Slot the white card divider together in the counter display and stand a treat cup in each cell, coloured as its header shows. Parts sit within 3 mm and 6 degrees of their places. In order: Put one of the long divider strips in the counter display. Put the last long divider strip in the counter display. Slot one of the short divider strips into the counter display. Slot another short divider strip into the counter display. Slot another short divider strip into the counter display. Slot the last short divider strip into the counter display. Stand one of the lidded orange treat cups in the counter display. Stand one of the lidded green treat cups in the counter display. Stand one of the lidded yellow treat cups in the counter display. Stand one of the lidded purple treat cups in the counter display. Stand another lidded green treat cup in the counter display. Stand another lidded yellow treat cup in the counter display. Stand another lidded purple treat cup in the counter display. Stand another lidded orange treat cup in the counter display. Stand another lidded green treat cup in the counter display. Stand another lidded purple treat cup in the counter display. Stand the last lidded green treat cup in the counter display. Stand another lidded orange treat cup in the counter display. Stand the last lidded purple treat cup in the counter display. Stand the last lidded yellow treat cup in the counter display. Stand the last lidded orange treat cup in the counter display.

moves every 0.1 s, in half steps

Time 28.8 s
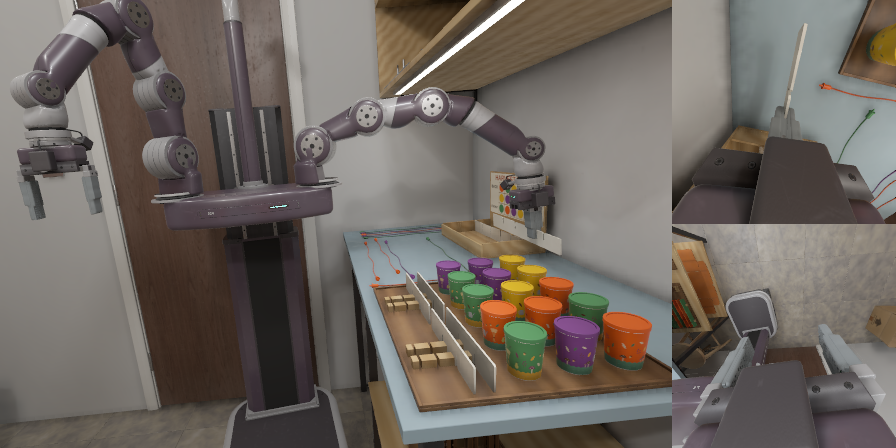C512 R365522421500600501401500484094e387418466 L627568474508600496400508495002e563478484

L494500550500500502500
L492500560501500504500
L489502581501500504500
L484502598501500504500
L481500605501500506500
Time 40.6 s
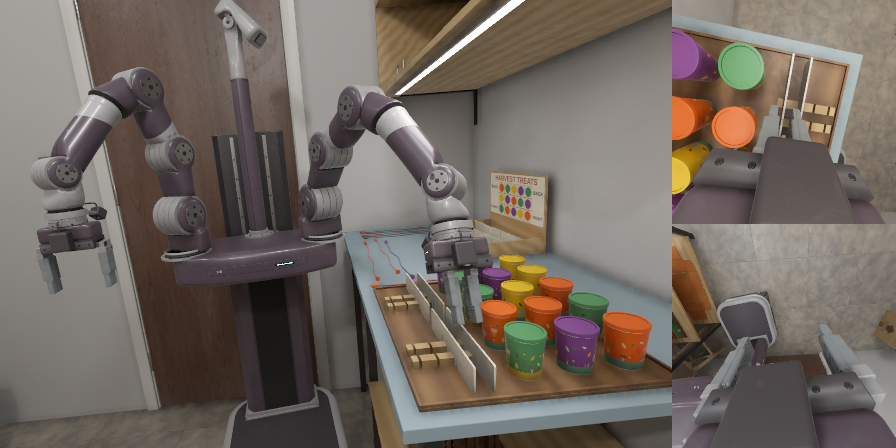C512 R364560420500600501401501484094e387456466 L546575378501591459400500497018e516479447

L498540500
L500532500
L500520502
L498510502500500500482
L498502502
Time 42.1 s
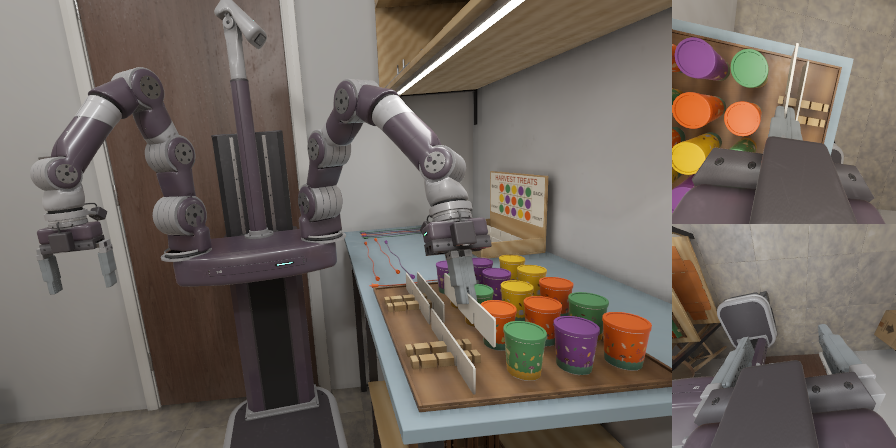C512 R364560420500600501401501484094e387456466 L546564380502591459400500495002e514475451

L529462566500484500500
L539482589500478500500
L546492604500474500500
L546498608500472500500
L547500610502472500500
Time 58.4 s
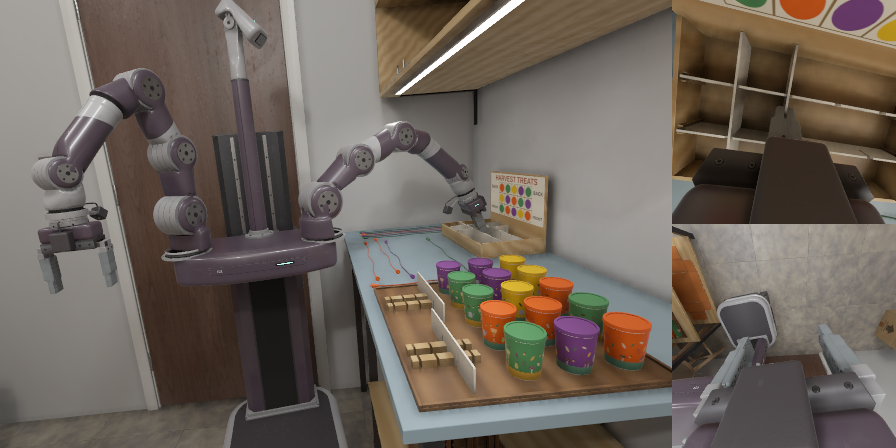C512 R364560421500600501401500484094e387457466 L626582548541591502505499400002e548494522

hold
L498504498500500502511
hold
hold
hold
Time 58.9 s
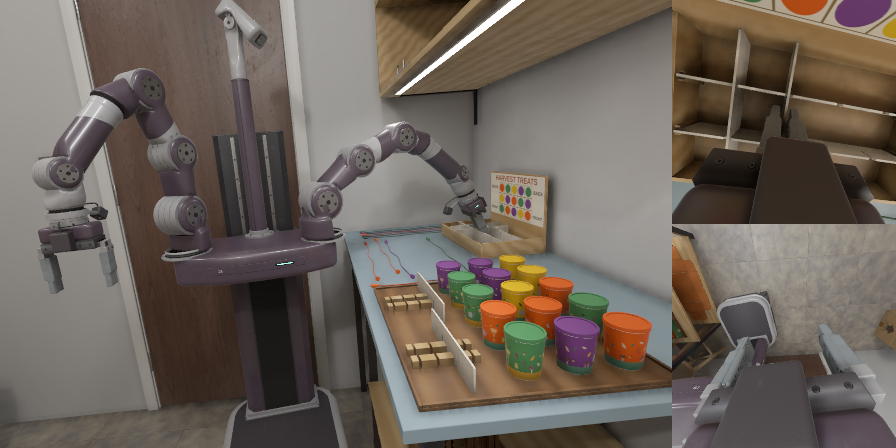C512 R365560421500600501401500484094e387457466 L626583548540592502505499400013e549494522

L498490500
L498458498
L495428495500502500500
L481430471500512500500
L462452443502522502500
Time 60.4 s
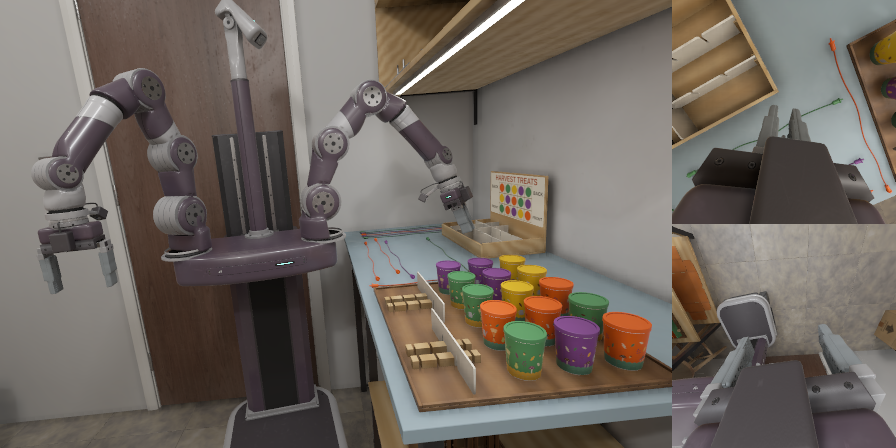C512 R364560421500600501401500484094e387457466 L591567497530594481440503420018e524466500

L433496402503540504500
L431496404501540504500
L431496404501540504500
L431496404501540504500
L431496402501540506500
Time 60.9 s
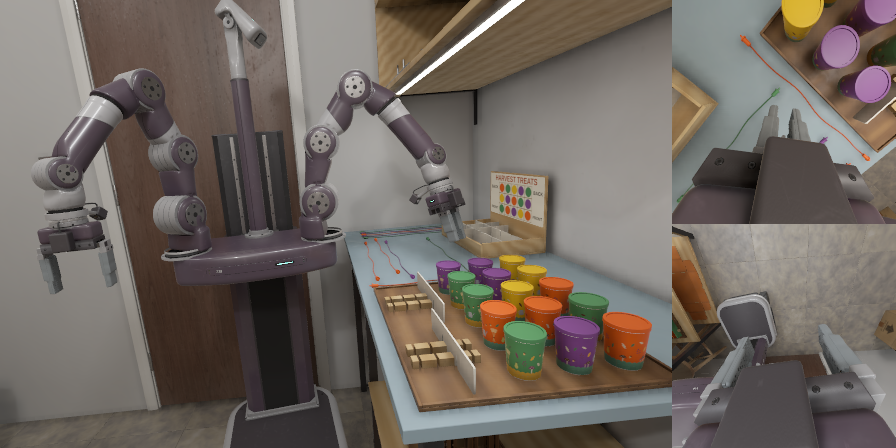C512 R364560420500600501401500484094e387457466 L574566471519595475416503446018e515462491

L431496404501538506500
L433496404501538504500
L431496404501540504500
L431494404501540504500
L432496406501538504500
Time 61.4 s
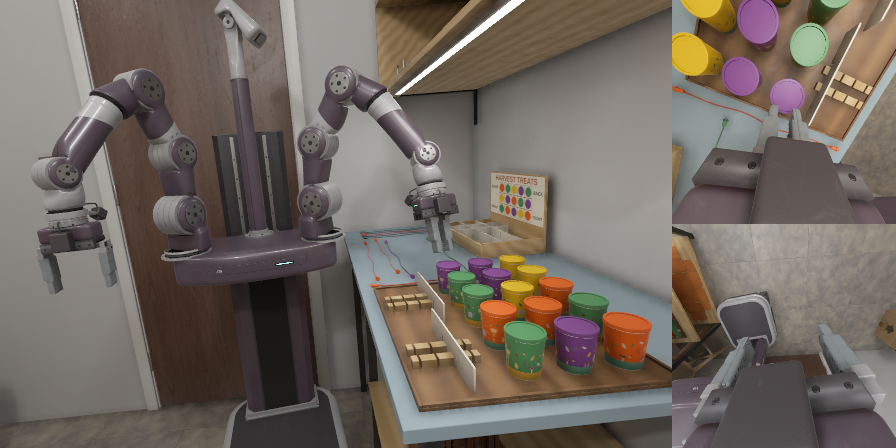C512 R364560420500600501401500484094e387457466 L558565449508596473403501475018e509460483

L439508413501532504500
L447522426498526502500
L460538444
L473544462
L485530482
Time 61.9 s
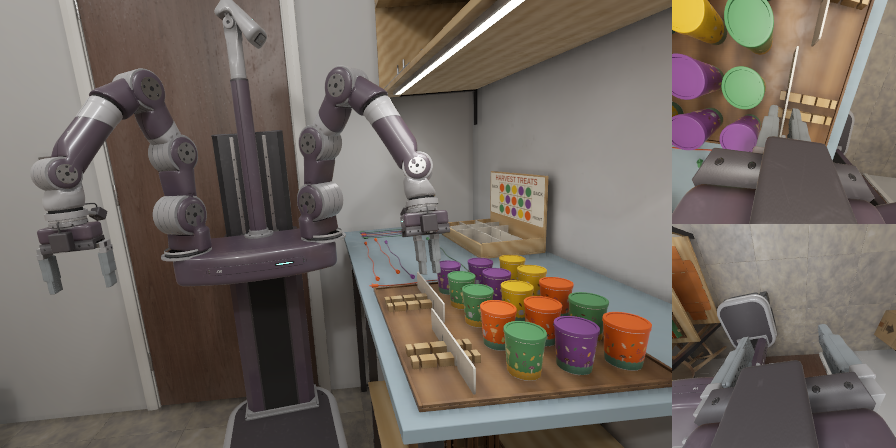C512 R364560420500600501401500484094e387457466 L544572429501596473400500497018e510463473

L495510495
hold
hold
L498520500500502500500
L498538500
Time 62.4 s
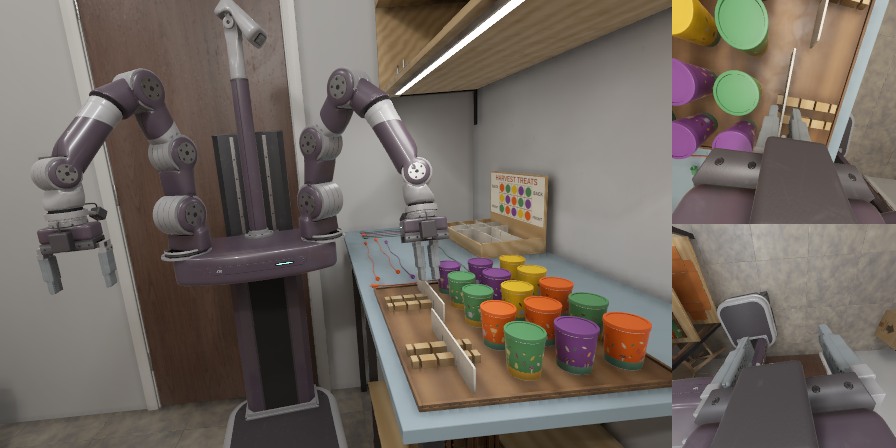C512 R364560420500600501401501484094e387457466 L544575428500596472400500497018e512465472

L500542500
L500532500
L500520502
L498510502500500500482
hold
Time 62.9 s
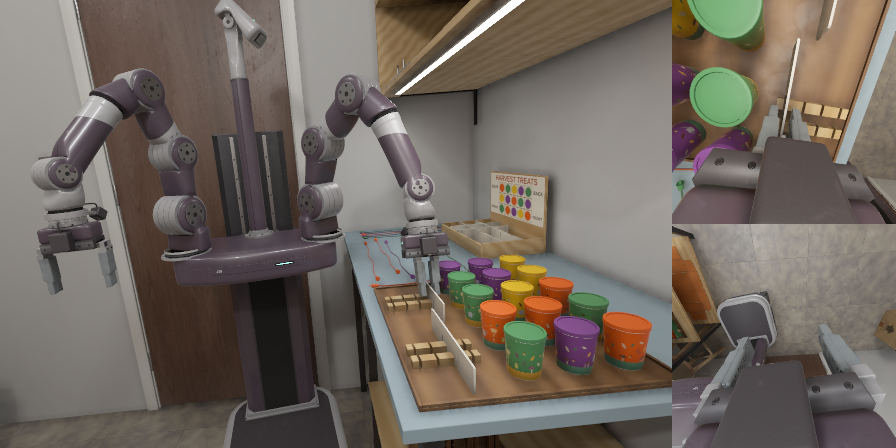C512 R364560420500600501401500484094e387457466 L544583428500596473400499498010e516469468

L500498500
hold
hold
L498500500
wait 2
L498464500
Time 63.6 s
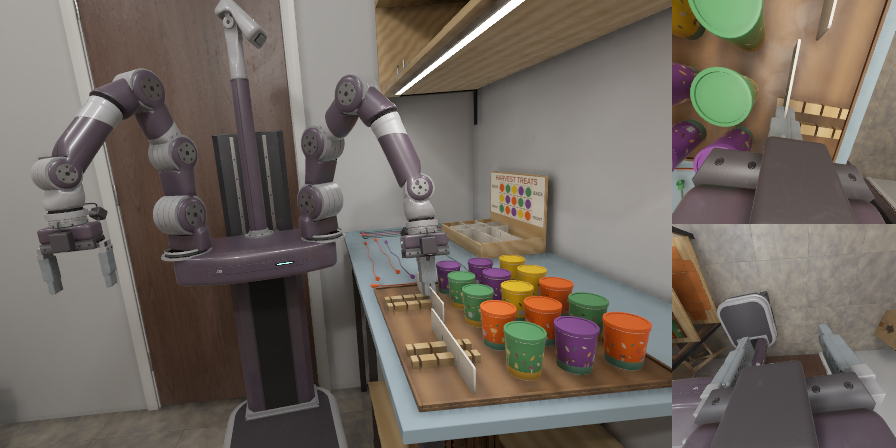C512 R364560420500600501401500484094e387457466 L544583428500596472400500498002e516469468

L500430500
L501416504
L506420509500496500500
L521436527500488502500
L536458547500478502500
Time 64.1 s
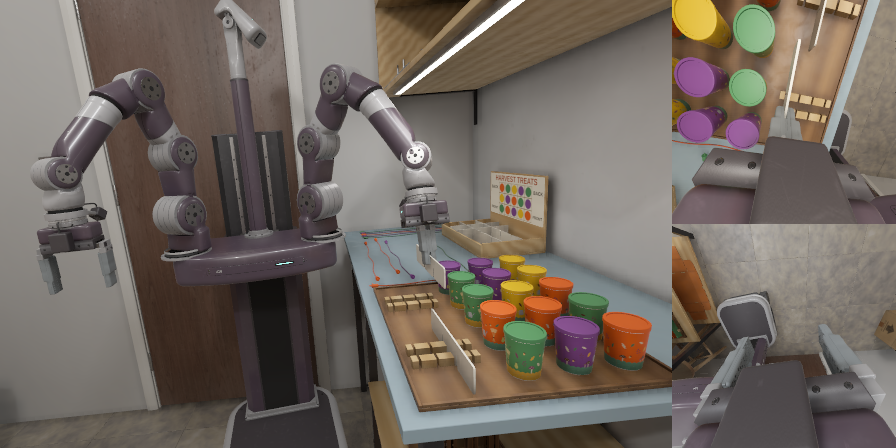C512 R364560420500600501401501484094e387457466 L545564431501596472400499494002e507460477

L553482564500470500500
L561496577502466500500
L564502581502464500500
L564504581502462498500
L564504583502462498500
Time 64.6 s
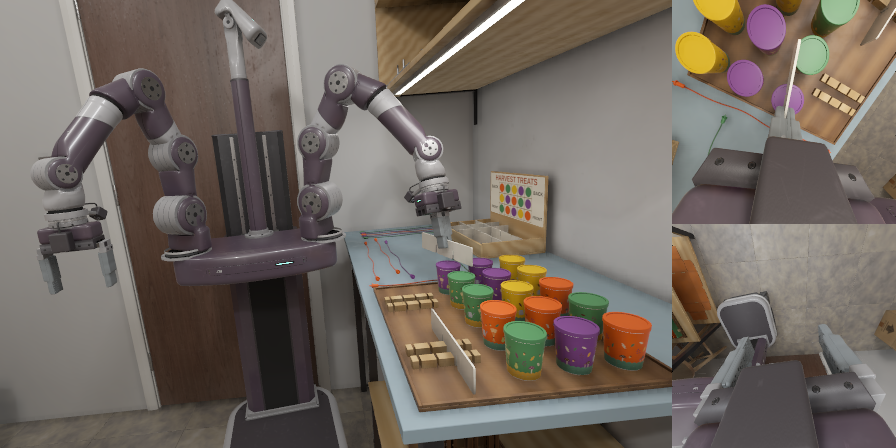C512 R364560420500600501401501484094e387457466 L561563449508596473407498464002e509460484

L564504583502462500500
L564504583502462500500
L564504583502462498500
L564504583502462498500
L564504583502462498500
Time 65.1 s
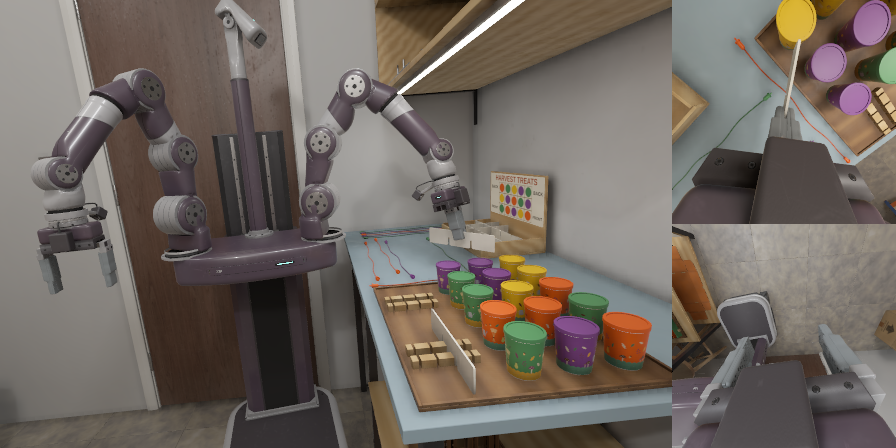C512 R364560420500600501401501484094e387457466 L577564470517596478424498435002e517462490

L565504585502460500500
L562502583502462500500
L562502583502462500500
L562502583502462498500
L562504583502462498500
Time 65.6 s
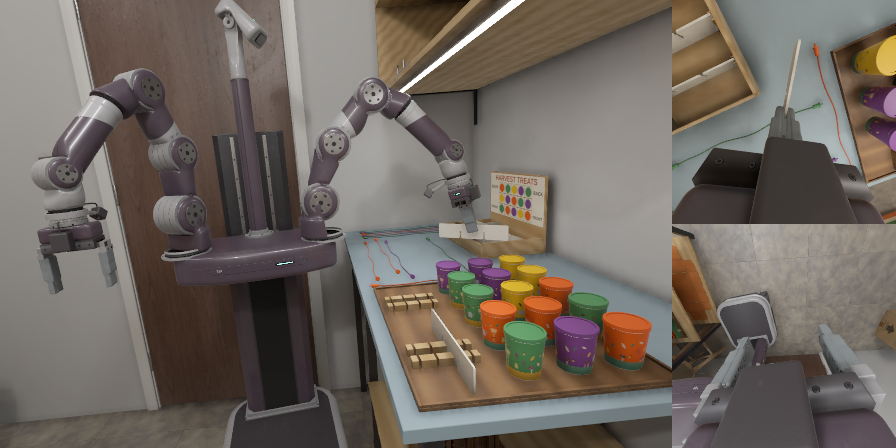C512 R364560421500600501401501484094e387457466 L593565490522596484448498415002e527467497

L562504583502462498500
L562502583502462498500
L562502583502462500500
L560502581502462500500
L560502583502462498500
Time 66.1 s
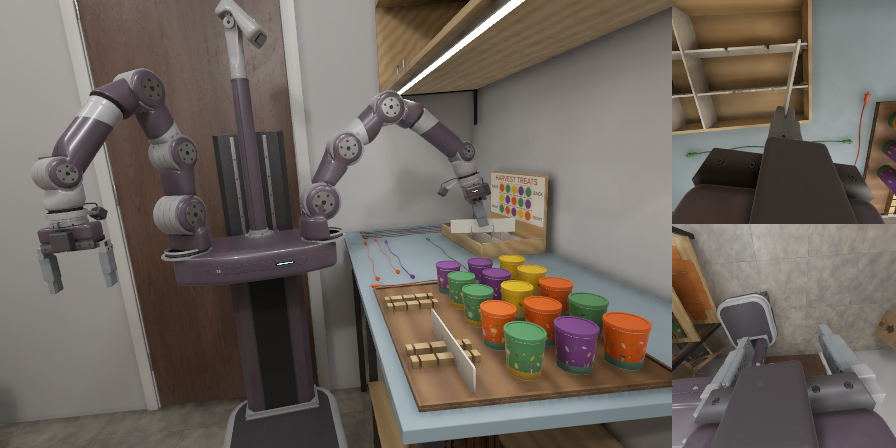C512 R364560421500600501401501484094e387457466 L611567513526596494483498402002e538475505

L560504581502464498500
L557506578502468498500
L545508562502480498500
L529510542
L514504522
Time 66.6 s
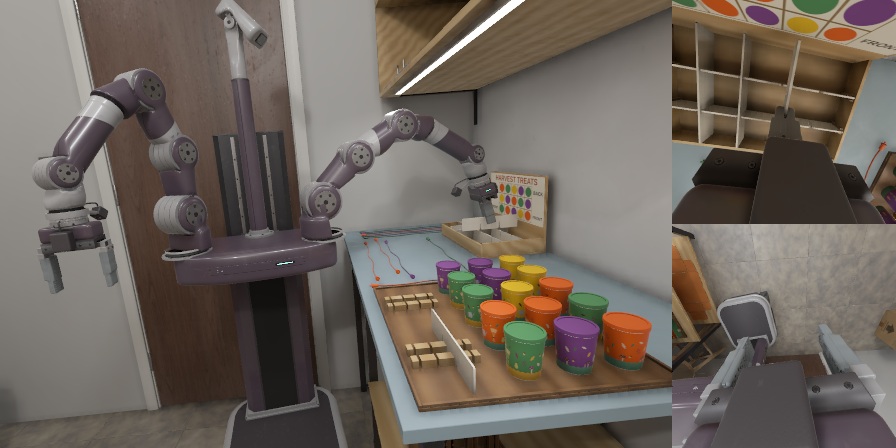C512 R365560421500600501401500484094e387457466 L624569530527596500504499400002e548487512

hold
hold
hold
L504504499502500500500
L510512500
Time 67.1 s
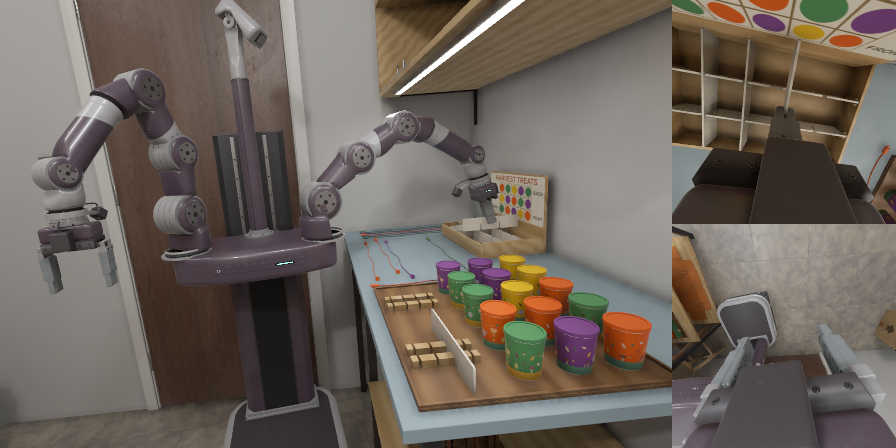C512 R364560421500600501401500484094e387457466 L625570532527596501505500400002e549488513

L508518501
L502524500
L498528498
L496534499
L496534499
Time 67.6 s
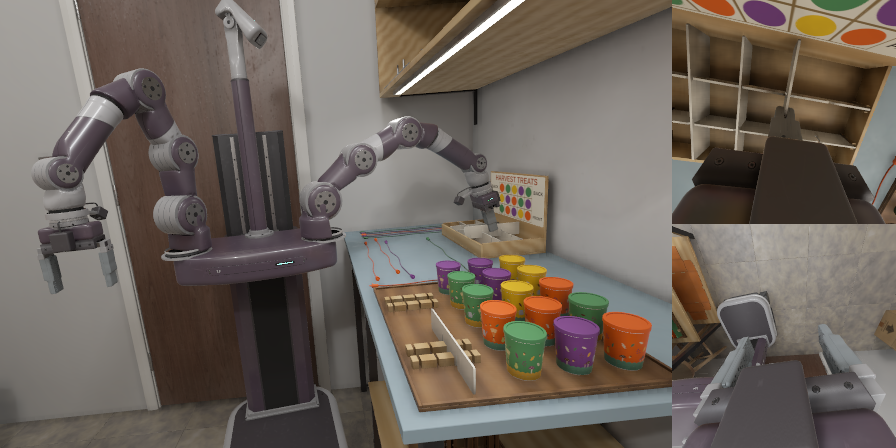C512 R364560421500600501401500484094e387457466 L626577532527596501504500400002e551492513

L498530500
L498520500
L498514498
L498506498
hold
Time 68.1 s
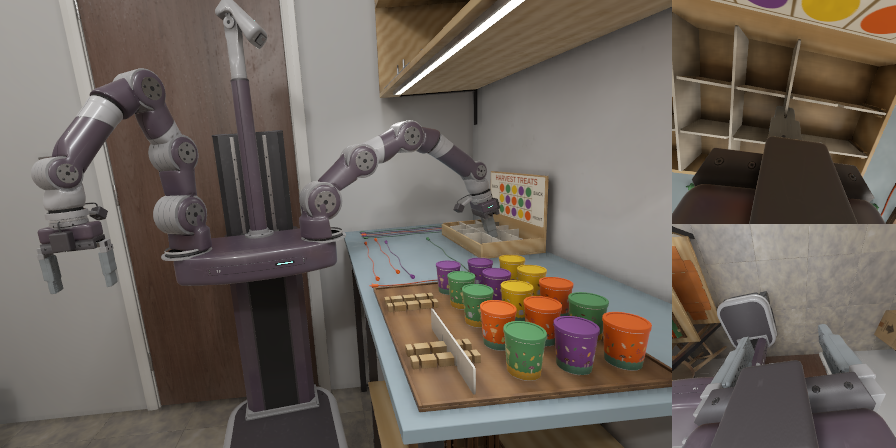C512 R364560421500600501401500484094e387457466 L626582532527596501504500400002e552494514

hold
hold
hold
hold
L498504498500500500511
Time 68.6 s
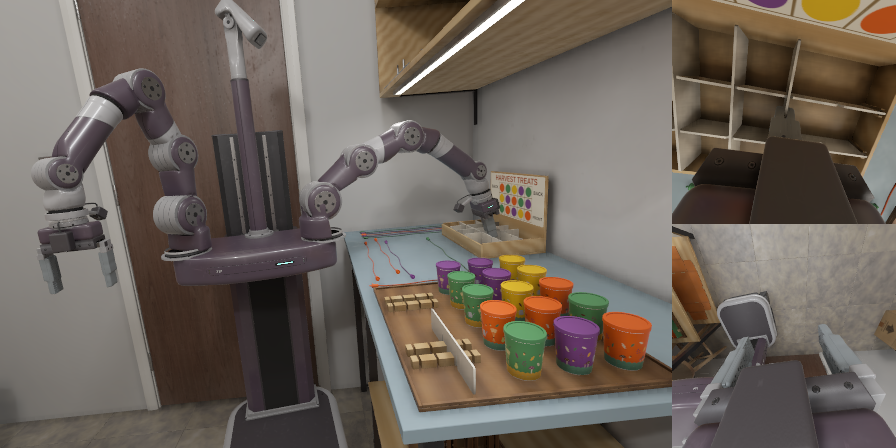C512 R364560421500600501401500484094e387457466 L626582532527596501504500400002e552494514

hold
hold
hold
L498486500
L498452500
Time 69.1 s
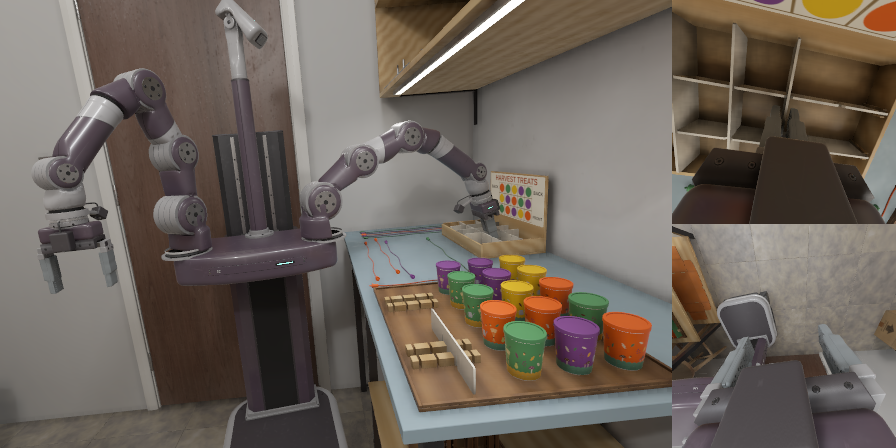C512 R364560421500600501401500484094e387457466 L626582532527596501504500400013e552494514

L497422496
L492410487500502500500
L483422470500508500500
L466454441500518500500
L453482414500526500500
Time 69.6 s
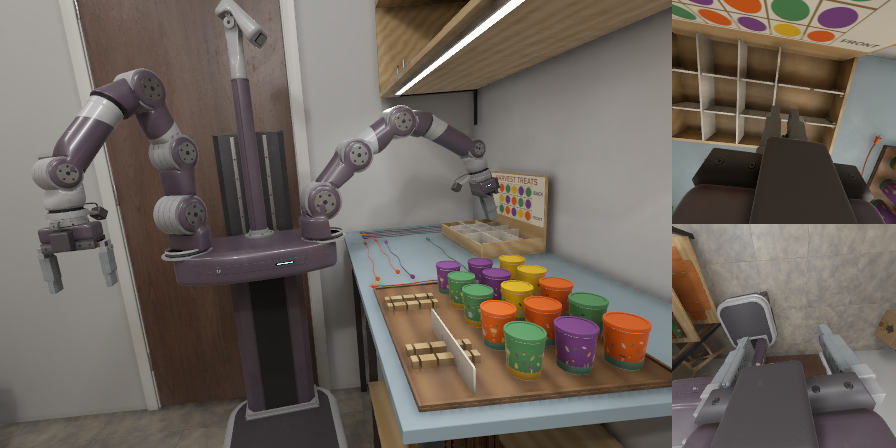C512 R364560421500600501401500484094e387457466 L622564525528596499498500400013e545482509

L445494402500530500500
L443496400500532502500
L443498400498532502500
L443498400498530502500
L443498398498530502500
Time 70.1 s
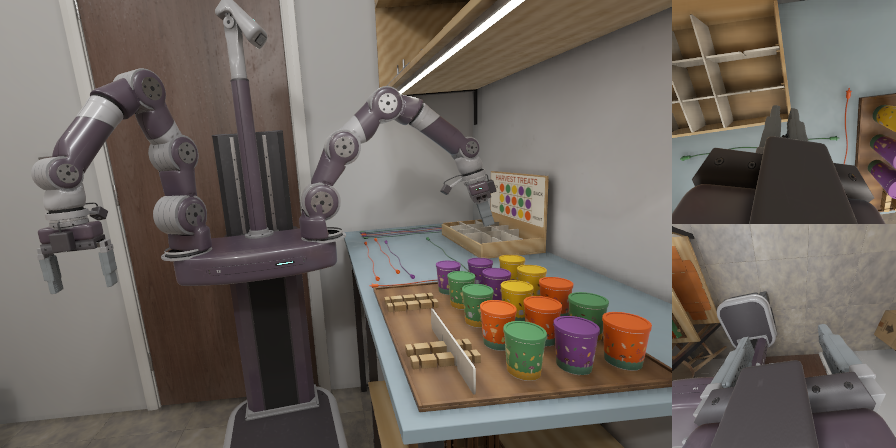C512 R364560421500600501401500484094e387457466 L608564499526596492471500404013e534472498

L443498398498532500500
L441500398498532500500
L443498400500530500500
L443498400500530502500
L443498398498532502500
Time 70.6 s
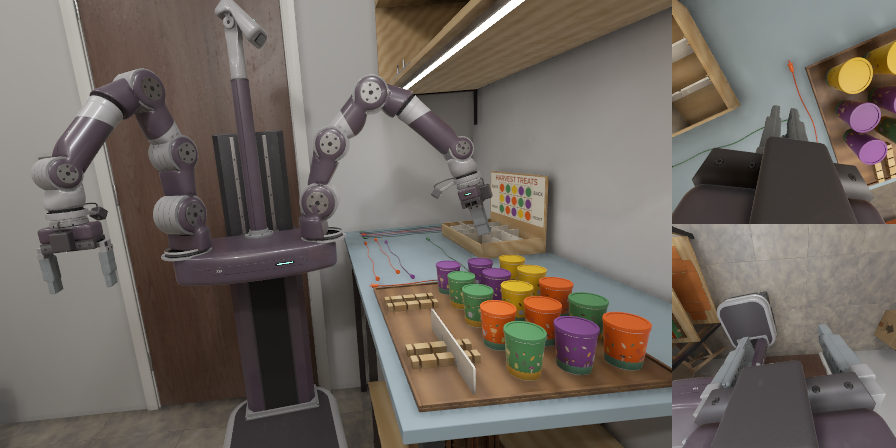C512 R364560420500600501401500484094e387457466 L593563473523596486446501416013e525466488

L441498398498532502500
L441500400498532500500
L443498400498532500500
L443498400498530502500
L441498398498530502500
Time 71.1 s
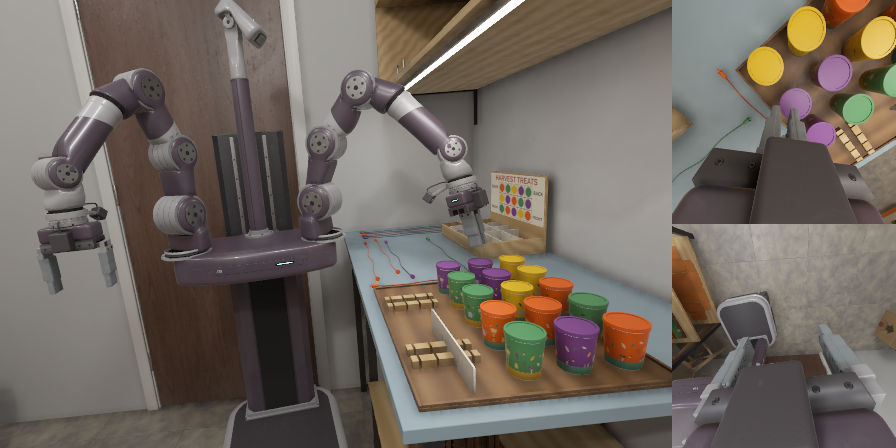C512 R364560420500600501401500484094e387457466 L578563446518596480424500435013e519464479

L441498398498532500500
L441498400498532500500
L441500400498530502500
L441500400498530502500
L441500400498532500500
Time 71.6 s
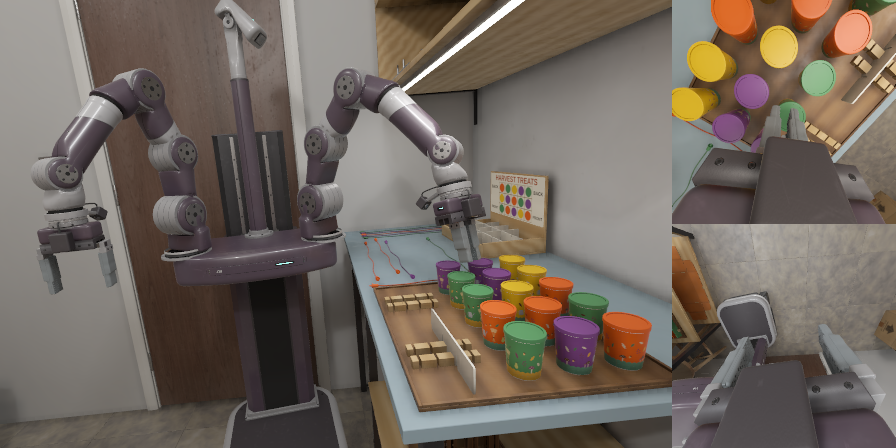C512 R364560420500600501401500484094e387457466 L563563420511596476409500458013e515465469

L441504400496532501500
L441512400496532501505
L443520402498530500500
L444526404498530500500
L444530406498530500500
